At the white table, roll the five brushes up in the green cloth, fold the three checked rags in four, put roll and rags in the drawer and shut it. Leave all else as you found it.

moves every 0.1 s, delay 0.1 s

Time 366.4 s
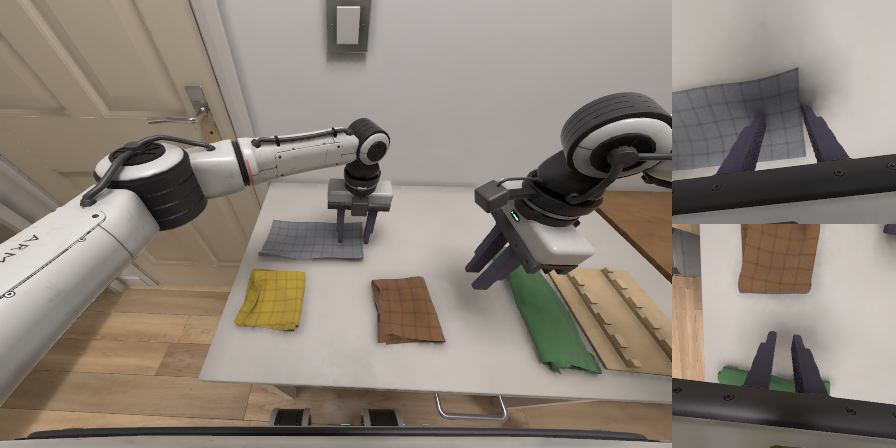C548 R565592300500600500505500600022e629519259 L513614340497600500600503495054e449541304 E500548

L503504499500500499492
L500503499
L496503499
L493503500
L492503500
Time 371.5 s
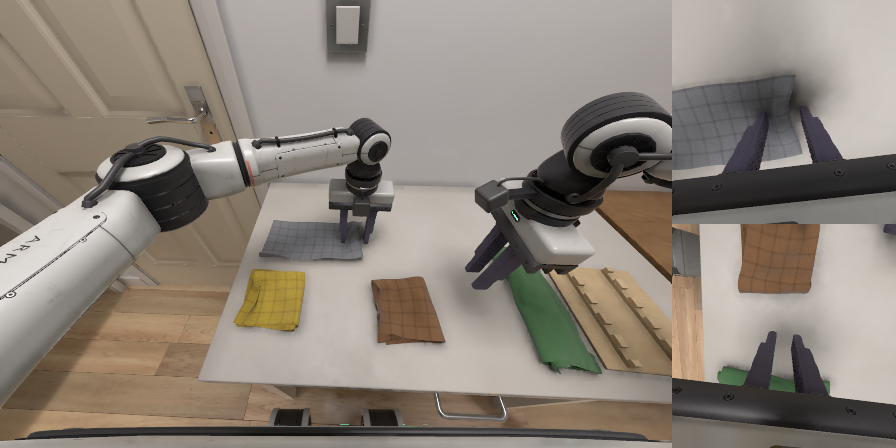C548 R565592300500600500505500600022e628519259 L514614339498600500600502495046e449542304 E500548

hold
hold
L499503500499500500492
L497502500
L495502500
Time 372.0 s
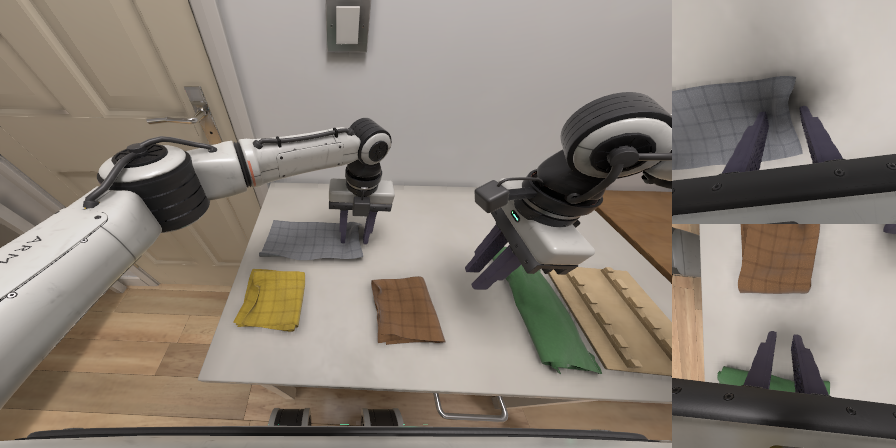C548 R565592300500600500505500600022e628519259 L514614339497600500600503495046e450542304 E500548

L492502500
L492502500
L492502500500500500500
L492502500500500500492
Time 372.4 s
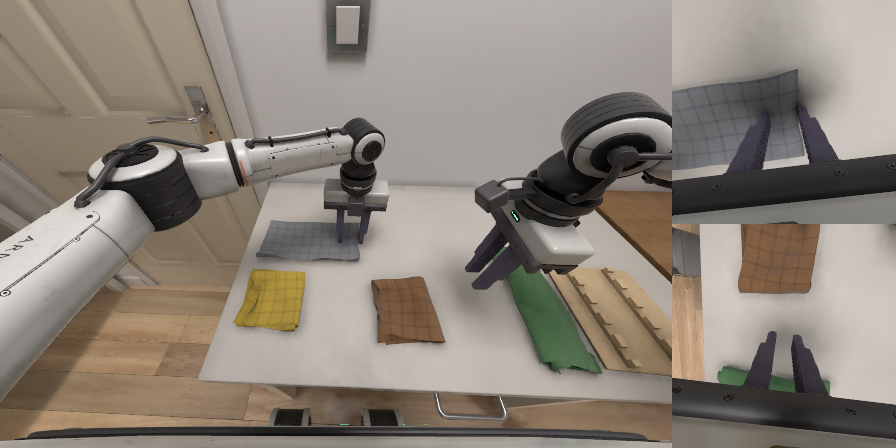C548 R565592300500600500505500600022e628519259 L511614339497600500600503495038e447542304 E500548

L494503501
L497503500500500500492
hold
L500503500500500500492
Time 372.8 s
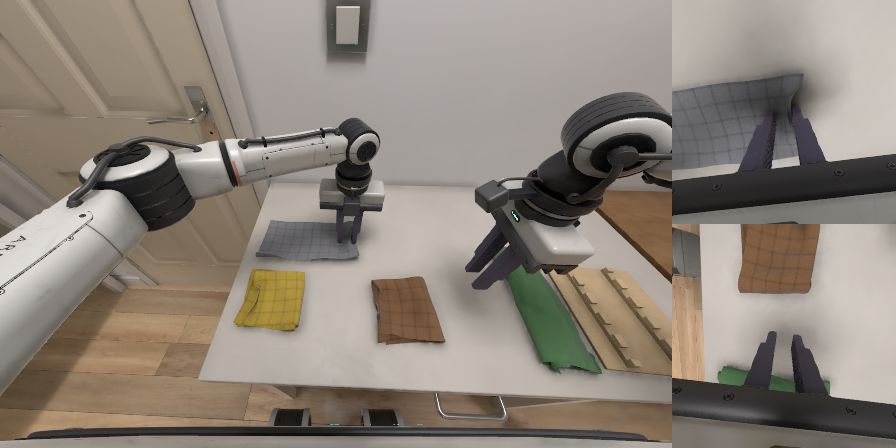C548 R565592300500600500505500600022e628519259 L509614339497600500600503495024e445542304 E500548

hold
L501504500499500499493
hold
L501503500500500500496
